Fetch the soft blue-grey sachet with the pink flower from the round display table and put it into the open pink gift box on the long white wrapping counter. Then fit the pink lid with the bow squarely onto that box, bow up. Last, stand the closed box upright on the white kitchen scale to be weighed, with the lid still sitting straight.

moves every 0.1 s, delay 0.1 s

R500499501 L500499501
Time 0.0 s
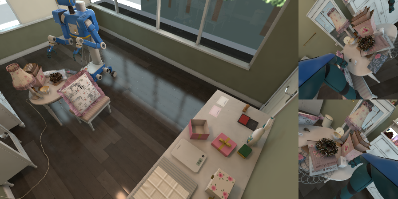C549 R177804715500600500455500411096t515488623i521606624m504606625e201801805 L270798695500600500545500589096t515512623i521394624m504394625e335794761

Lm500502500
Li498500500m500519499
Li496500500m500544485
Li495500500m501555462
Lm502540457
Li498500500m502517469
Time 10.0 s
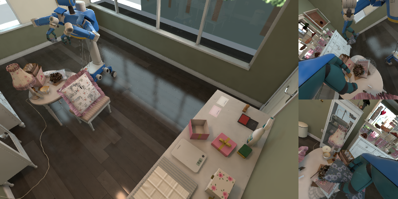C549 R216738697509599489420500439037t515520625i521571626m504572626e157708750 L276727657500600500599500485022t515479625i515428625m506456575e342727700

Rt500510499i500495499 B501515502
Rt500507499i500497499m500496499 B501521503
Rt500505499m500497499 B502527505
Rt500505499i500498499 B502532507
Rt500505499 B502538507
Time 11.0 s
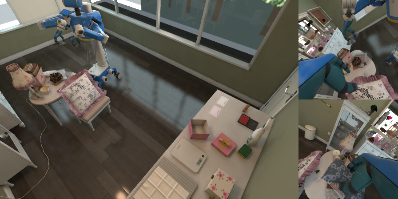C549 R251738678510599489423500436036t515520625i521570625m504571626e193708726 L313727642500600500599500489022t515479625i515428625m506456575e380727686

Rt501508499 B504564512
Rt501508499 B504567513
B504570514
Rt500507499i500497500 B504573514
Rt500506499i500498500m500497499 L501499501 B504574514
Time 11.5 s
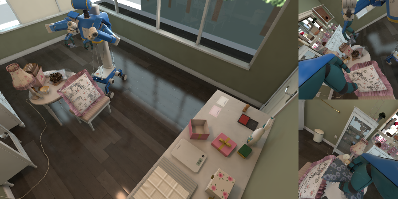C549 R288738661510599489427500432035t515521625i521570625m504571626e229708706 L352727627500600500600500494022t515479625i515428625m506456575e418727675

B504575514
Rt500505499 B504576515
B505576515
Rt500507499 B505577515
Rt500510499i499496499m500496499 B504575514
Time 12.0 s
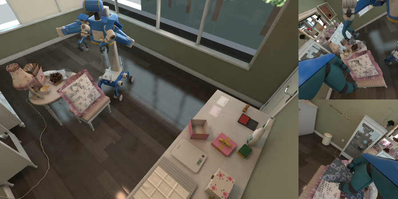C549 R331738643510599490430500428037t515519625i521571625m504571626e269708685 L397727613500600500600500499022t515479625i515428625m506456575e460727664

Rt500512498i499495499 B504574514
B504572514
Rt500510498 B504570513
Rt500508499 B504566512
Rt500507499i500497499 B504564512
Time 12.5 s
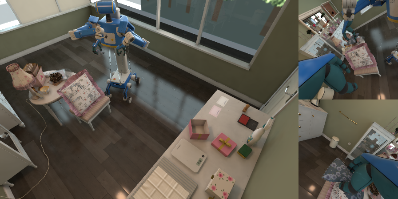C549 R373738628511599491434500425034t515522624i521570625m504571626e308708667 L440728601500600500600500504022t515479625i515428625m506456575e499727656

Rt500506499 B503561512
Rm500497499 B503556511
B503552510
Rt501509499i500496500m500496499 B503547509
Rt501511498i500495499m500495499 B503541508
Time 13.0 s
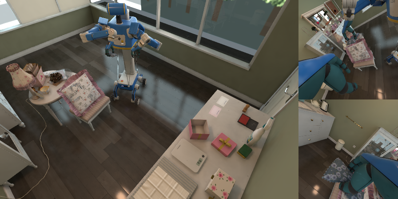C549 R407738618511599491437500422036t515520625i521570625m504572625e339708655 L475728594500600500600500508022t515479625i515428625m506456575e530727651

Ri500494499 B503537507
Rt500510498i500495499m500496499 B502531506
Rt500508499i500496500 B501525505
Rt500507499i500497500 B501519504
Rt500506499m500497499 B501513503
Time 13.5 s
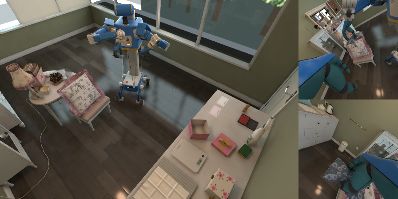C549 R426738613511599491439500421034t515522624i521570625m504571625e355708649 L495728590500600500599500511022t515479625i515428625m506456575e547727649

Rt500505499i501498499 B500507501
Rm500498500 B501503501
Rt500505500i500498500 B505501502
Rt500508499i500496500m500497499 B510502504
Rt501511498i500494499m500495498 B516504507
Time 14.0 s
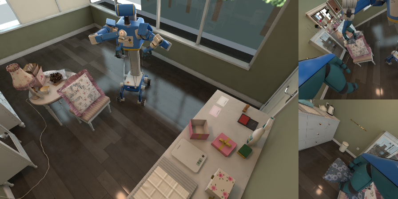C549 R429738612512599491439500420038t515519625i521571626m504572626e358708646 L497727590500600500599500511022t515479625i515428625m506456575e550727647

Ri500495499m500496499 B522506509
Rt500508499 B527508511
B531509514
B537510516
Ri500497499 B542511518
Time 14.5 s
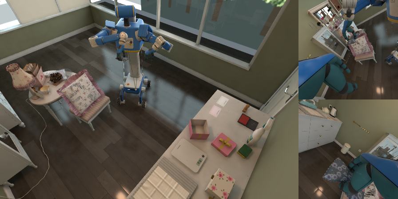C549 R436738597512599492443500418036t515520625i521570625m504571626e364708627 L505727578500600500599500516022t515479625i515428625m506456575e555727637

Rt500507499 B546513520
Ri500498500m500497499 B550515521
B555516523
Rt500508499i500496500 B558517525
Ri500496499 B560518527
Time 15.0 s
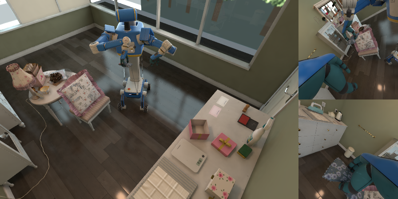C549 R449738570513599493449500414037t515520625i521571626m504572626e376708593 L519727556500600500597500523022t515479625i515428625m506456575e565727619

B564519528
Rt500507499 B566519529
B568520530
Rt500508499 B570521530
B572522531
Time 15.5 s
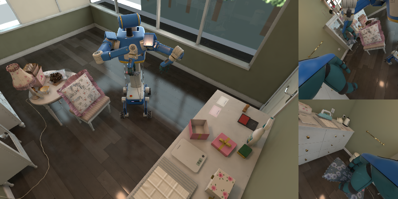C549 R470738536513599494459500409036t515520625i521570625m504572626e396708550 L542727530500600500594500533022t515479625i515428625m506456575e581727596

Rt500509498i500496499 B573522532
B574522532
Rt500509499 B573522532
Rt500510499i500495500m500496499 B574522532
Rt500512498i500494499m500495499 B572522531
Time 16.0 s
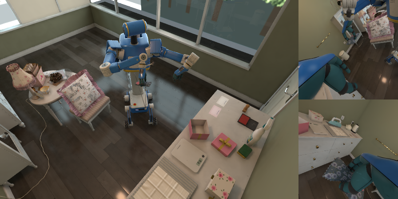C549 R498738501514599496470500405035t515521625i521570625m504572626e422708507 L570728503500600500590500544022t515479625i515428625m506456575e602727574

Rt500511498 B572522531
Rt500508499i500496499m500496499 B569521530
Rt500506499i500498500m500497499 B568520530
Rt500505499i500499500 B565519528
Rt500504499i500499500m500498499 B563518527
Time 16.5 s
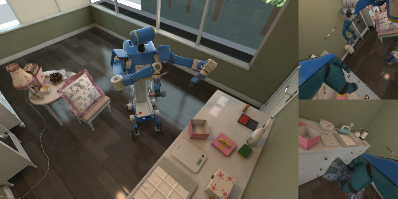C549 R529738470514599497480500402034t515521625i521570625m504571626e452708468 L600728480500600500584500554022t515479625i515428625m506456575e623727555

B560518526
Ri500498500 B555517524
Rt501508499i500497499 B552515523
Rt501511499i500494499m501495499 B549514522
Rt501512498 B545513519
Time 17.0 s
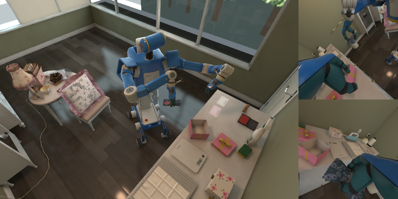C549 R556738449514599499489500401037t515519625i521571625m504572625e479708440 L626728465500600500579500561022t515479625i515428625m506456575e641727541

Rt501513498i500493499 B539512517
Rt500510498i500495499m500496499 B534510515
Rt500507499i500497499 B529508513
Rt500505499i500498499m500497499 B525506511
Ri500499500 B519505508
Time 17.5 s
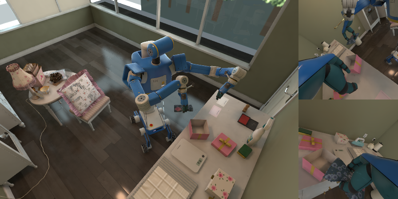C549 R574738436514599499495500400034t515522624i521569625m504571625e496708424 L643728457500600500575500566022t515479625i515428625m506456575e653727534

Rt500505500m500498500 B514504506
Rt500507499i500497500m500497500 B508502503
Rt500509499
Rt500508499
Rt500507499i500497499
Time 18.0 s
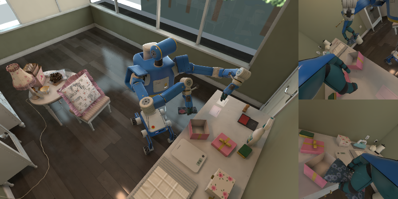C549 R579738433514599500496500400037t515520625i522571626m504572626e500708421 L648728454500600500574500567022t515479625i515428625m506456575e656727532

Rt500506499m500497499
Rt500505499i500498499
hold
Rt500507499i499497500
Rt501512498i499494499m500495498
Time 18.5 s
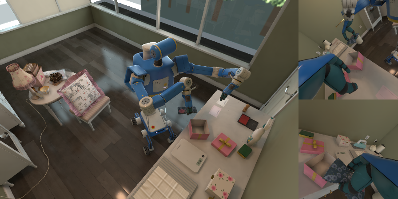C549 R579738433514599500496500400039t515518625i522571625m504572626e500708421 L647728454500600500574500567022t515479625i515428625m506456575e656727532

Rt501516497i500492498m500494498
Ri500492499
Rt500512498
hold
Rt500507499i500497499m500497499
R503500498500500497500t500505499i500499499e499498500 L498500494
